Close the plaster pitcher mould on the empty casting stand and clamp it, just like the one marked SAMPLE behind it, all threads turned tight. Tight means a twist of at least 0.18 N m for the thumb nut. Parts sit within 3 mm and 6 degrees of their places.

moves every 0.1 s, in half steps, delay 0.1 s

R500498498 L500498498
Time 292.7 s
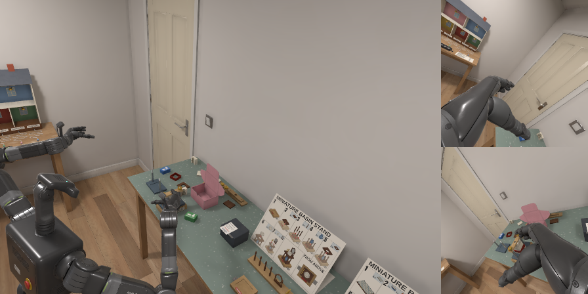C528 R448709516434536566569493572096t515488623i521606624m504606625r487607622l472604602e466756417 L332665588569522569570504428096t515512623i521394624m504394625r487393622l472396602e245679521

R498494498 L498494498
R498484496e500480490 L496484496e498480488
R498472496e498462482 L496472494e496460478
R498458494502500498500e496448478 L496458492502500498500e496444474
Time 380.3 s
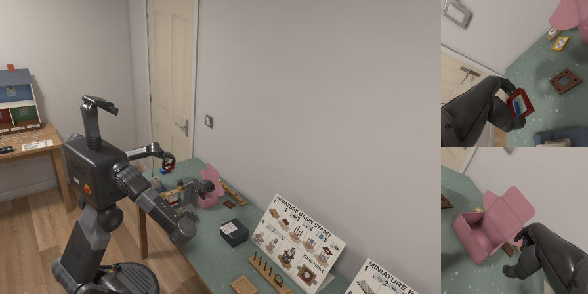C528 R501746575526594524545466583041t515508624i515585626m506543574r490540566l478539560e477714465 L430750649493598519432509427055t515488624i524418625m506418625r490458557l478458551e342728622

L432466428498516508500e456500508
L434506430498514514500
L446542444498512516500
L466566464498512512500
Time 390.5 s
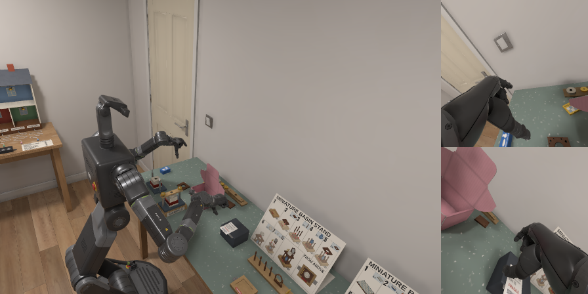C528 R524746540532594515567467566041t515508624i515585626m506543574r490540566l478539560e469714440 L459718648530593519460531414072t515512623i515394624m506457574r490460566l478461559e374729635

B519488438
B517490448
B513493461
B508496475
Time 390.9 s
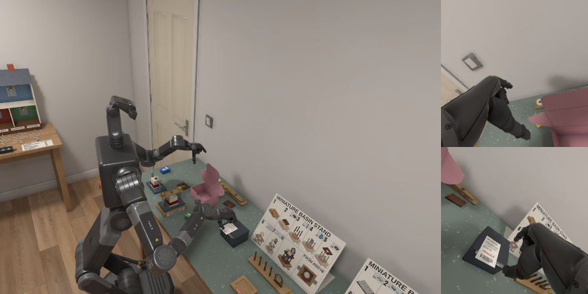C528 R533746514534594509578466553041t515508624i515585626m506543574r490540566l478539560e460714427 L488718632533593514444531423072t515512623i515394624m506457574r490460566l478461559e403729635

hold
hold
hold
hold
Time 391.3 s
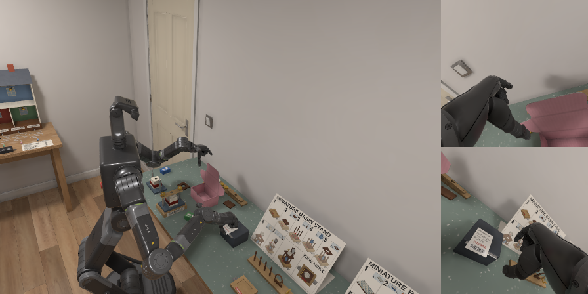C528 R534746507534594508580466549041t515508624i515585626m506543574r490540566l478539560e457714424 L495718628533593512441531425072t515512623i515394624m506457574r490460566l478461559e409729635

L502500500
hold
hold
hold
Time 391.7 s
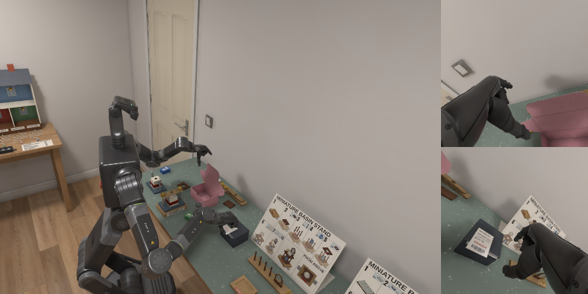C528 R534746507534594508580466549041t515508624i515585626m506543574r490540566l478539560e458714424 L495718628534593512441531425072t515512623i515394624m506457574r490460566l478461559e409729635

L496494502t500498501i500501500
L498478502496500498500t500489502i500506502
L498458502492500498500t500483502i500511502
L498430504488502498500t500486501i500512501
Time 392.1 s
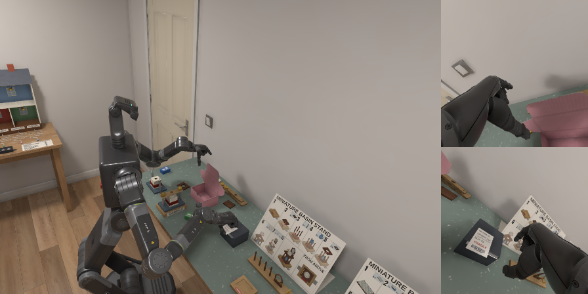C528 R534746508534594508580466549041t515508624i515585626m506543574r490540566l478539560e458714424 L495717628534593511441530425067t515509624i515398625m506457574r490460566l478461559e410729635

L500408508484502496500t500491500i500510500
L504396514484502496500t500492499i500509499
L508402522484502496500t500497499i500509499
L516450540484502496500t500496500i500503500
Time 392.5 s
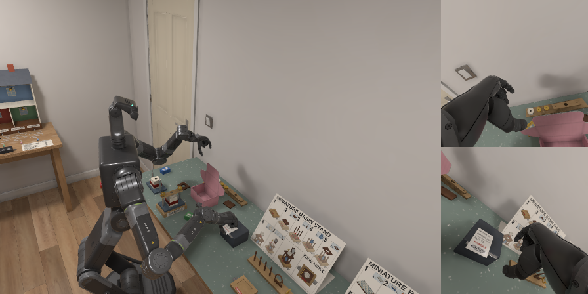C528 R534746508534594508580466549041t515508624i515585626m506543574r490540566l478539560e458714424 L495700629536593502441524423044t515493625i515412626m506457574r490460566l478461559e420722635

L524504556482500496500t499500500i500501500e486500512
L526558558482500496500t500494500i500504500m500500499
L522584552480502494500t500499500i500502500m500499500
L520600544478502494500t500498500i500503500
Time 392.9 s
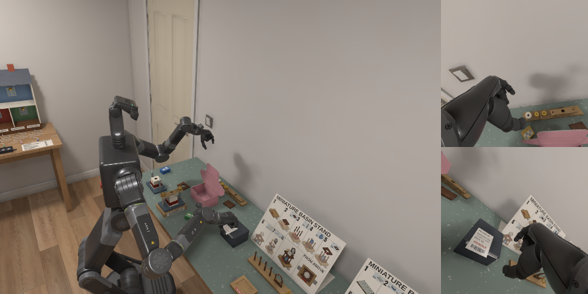C528 R534746507534594508580466549041t515508624i515585626m506543574r490540566l478539560e458714424 L500698638538592490441516421038t515490624i515417625m506457574r490460566l478461559e420720637

L520602540476502492500t501493500i501508500m500500499r500500499l501499499
L520602536476502492500t500499500i500502500m500501500r501500500l501500500
L520602534478502494500i500499500
L516604524484502496500m500500501r500500501
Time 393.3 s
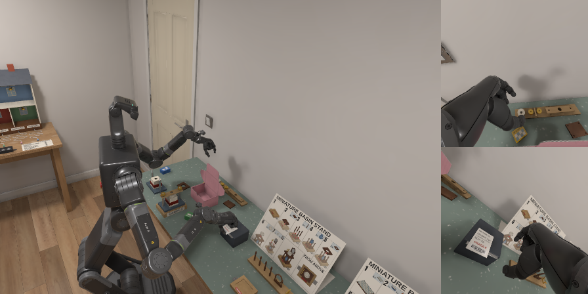C528 R534746508534594508580466549041t515508624i515585626m506543574r490540566l478539560e458714424 L505719646542587474440505420029t515484624i515423625m506456573r490460565l479461559e410730633

L510604512492500496500
L504606504
L502606504
L516602512500500500500
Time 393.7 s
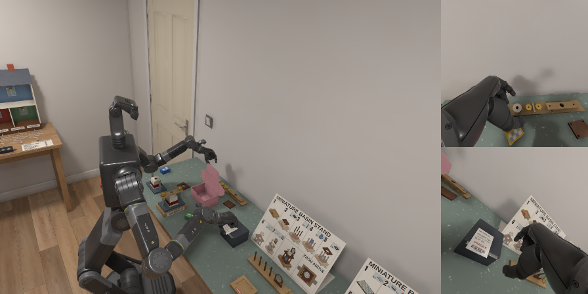C528 R534746508534594508580466549041t515508624i515585626m506543574r490540566l478539560e458714424 L508740649543584467439500421034t515487624i515420625m506457574r490460566l479461559e403737629

L532592524
L540582530
L534570526
L526550520
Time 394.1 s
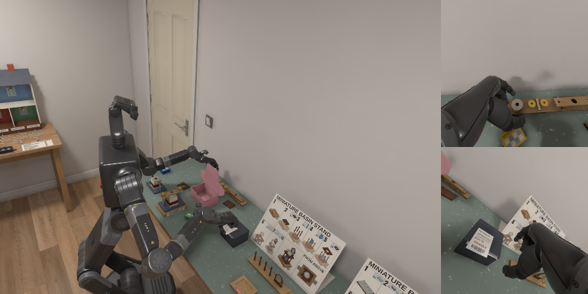C528 R534746508534594508580466549041t515508624i515585626m506543574r490540566l478539560e458714424 L513760653543584466439500421034t515487624i515420625m506456574r490460566l479461559e404738625

L516532514
L508514506
hold
L498498500
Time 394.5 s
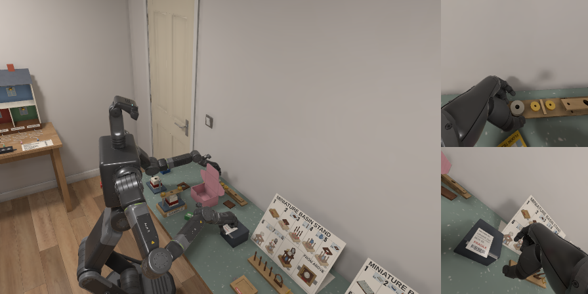C528 R534746508534594508580466549041t515508624i515585626m506543574r490540566l478539560e458714424 L517768656543584467439500421034t515487624i515420625m506456574r490460566l479461559e408737625

hold
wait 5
L504512506
L510526510
L510530508
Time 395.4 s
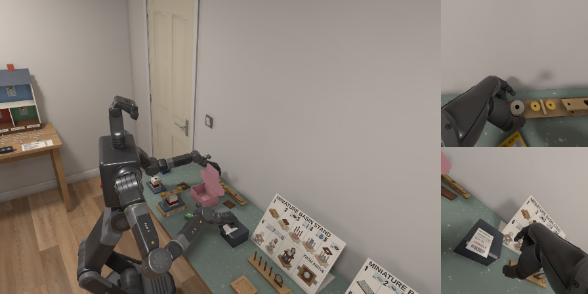C528 R534746508534594508580466549041t515508624i515585626m506543574r490540566l478539560e458714424 L518769656543584467439500421034t515487624i515420625m506456574r490460566l479461559e408737625

L504526504
L500524500
L498524500
hold
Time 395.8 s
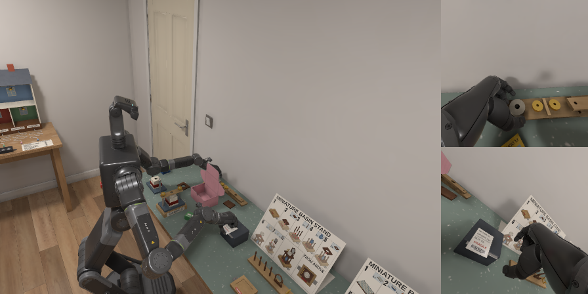C528 R534746508534594508580466549041t515508624i515585626m506543574r490540566l478539560e458714424 L519776657543584467439500421034t515487624i515420625m506456574r490460566l479461559e410736624

L498504502
hold
Lt500494500i500506500
Lt500488500i500511500
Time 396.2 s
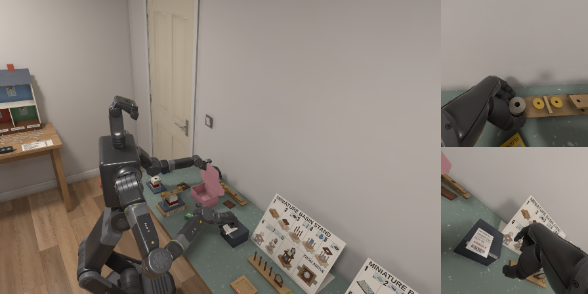C528 R534746508534594508580466549041t515508624i515585626m506543574r490540566l478539560e458714424 L519778657543584467439500421034t515487624i515420625m506456574r490460566l479461559e410736624

Lt500495500i500503500r500500499
Lt501491499i501507499m500500498r500500498l500499499
L498498500t500501500i500504500m500499500r500499500l500500501
Lt500497499i500506499m500500499l500500501
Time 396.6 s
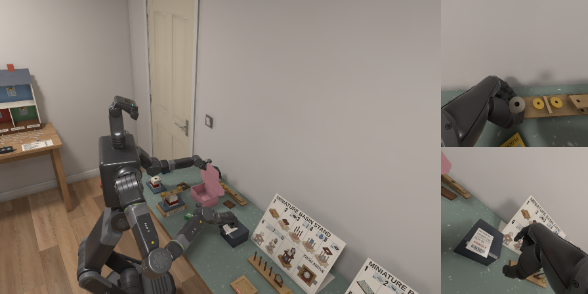C528 R534746508534594508580466549041t515508624i515585626m506543574r490540566l478539560e458714424 L519778657543584467439500421021t515479624i516428625m506456573r490460565l479461559e410736624

Lt501492498i501509498m500500498r500500498l500500498
Lt501485497i501512497m500500497r500500497l501500497
Lm500500497
Lt501485497i501512497m500500497r500500497l501499497
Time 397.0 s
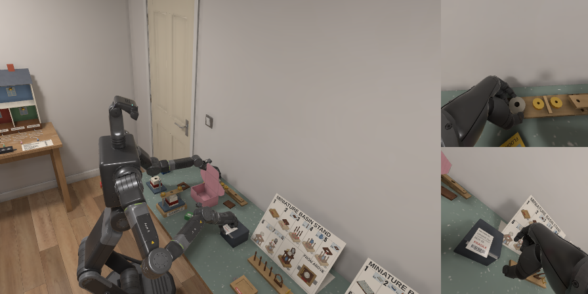C528 R534746508534594508580466549041t515508624i515585626m506543574r490540566l478539560e458714424 L519778657543584467439500421020t515478624i516431625m506456571r490460563l479461557e410736624

Lm500500497r500500497
Lm500500497l500500498
Lm500500497r500500497l500500498
R500498492500502500500 L498488500
R504498478500506500500 L496466500m500500497r500499497l500499498
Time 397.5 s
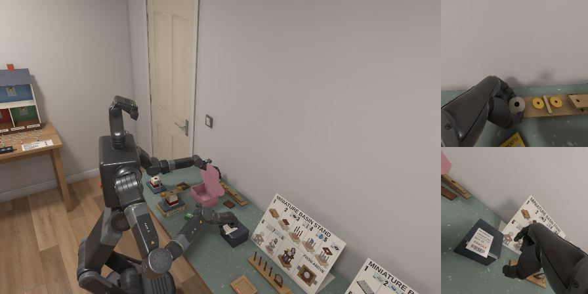C528 R534746508534594508580466549041t515508624i515585626m506543574r490540566l478539560e458714424 L519778657543584467439500421019t515478624i515431625m506456567r490460560l479460554e410736624

R508498458500512500500 L486442492
R512498438502518500500 L470420480
R514496424502522500500 L458408470m500499498r499499499l500499499e460512514
R516496416500524500500 L454400468e464506516
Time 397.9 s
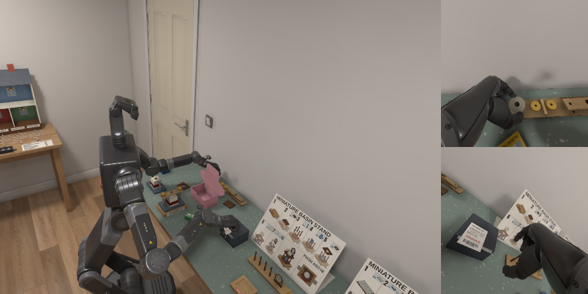C528 R536746500535594506584466543041t515508624i515585626m506543574r490540566l478539560e455711420 L517768655543584467439500421019t515478624i515430625m506456564r490459557l479459552e407737624

R516498420500524500500 L462398474
R514498430500520498500 L480390486r500499499l500500499
R512500446500516498500 L490388494500504500500
R510498464500512500500 L492388496504506500500
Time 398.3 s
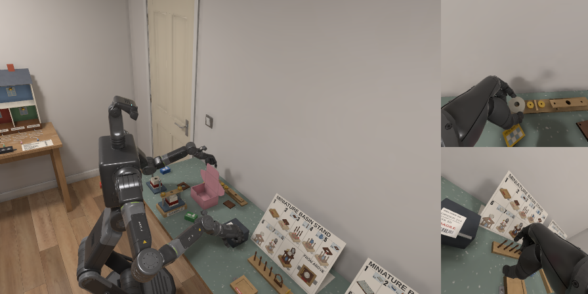C528 R539746483535594501590466528041t515508624i515585626m506543574r490540566l478539560e451704414 L509747650544584467439501420020t515478624i515430625m506455563r490458557l478458551e403737628

R504498480 L482400488512510500500
R500498492 L472414478524516498500
L464426468530520498500
L460434464534520500500
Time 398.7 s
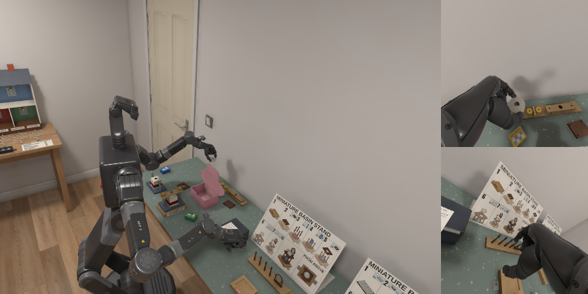C528 R541746478535594499591466524041t515508624i515585626m506543574r490540566l478539560e450702413 L506726647542586472434508425020t515478624i515430625m506455563r490458556l478459551e405732633

L458438460534520502500
L458442456532520502500
L454450448530524502500
L446462438530526502500
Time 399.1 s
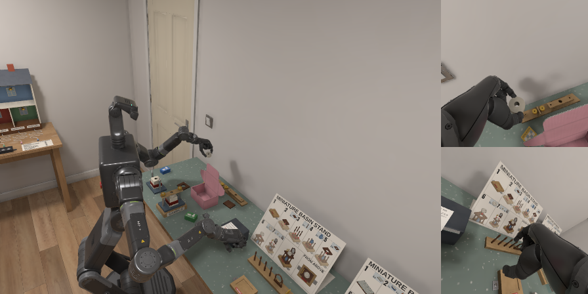C528 R541746478535594499591466524041t515508624i515585626m506543574r490540566l478539560e450702413 L498714640539591488425524439020t515478624i515430625m506455563r490458556l478459551e403729638

L442484428526530504500
L440516422522532504500
L448550428518534504500
L458578440516536502500
